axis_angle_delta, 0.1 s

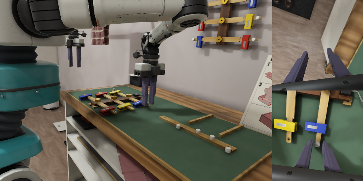R 463 -221 45, 0 0 -100, 97 -25 0, 27. L 523 412 140, 0 0 -100, 24 -97 0, 54. Base. Camera -180 -663 279, 76 61 -23, 63 -78 4

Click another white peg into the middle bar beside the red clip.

right position: -0.4 -1.1 1.8
base: 0.0 0.0 0.0
